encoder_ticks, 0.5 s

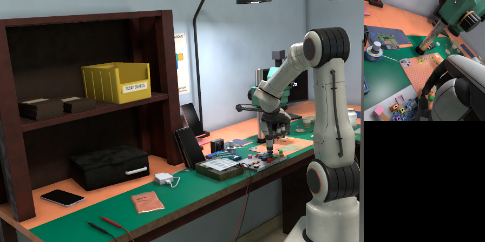R joints 45 -1 121 -52 37 53, 395 -427 33, -1 -5 -100, 22 -97 5, 0, tips 24 50 155, 26 80 157, 9 64 89, -15 61 79, -32 59 72. Torso joints 269. Camera -201 1183 560, 52 -83 -22, -86 -51 -8
2562,2040,3430,1460,2467,2653,0,24,50,155,26,80,157,9,64,89,-15,61,79,-32,59,72,269

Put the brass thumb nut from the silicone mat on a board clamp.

2562,2039,3431,1458,2467,2656,6,18,47,155,32,84,157,9,63,94,-15,60,84,-31,58,75,269
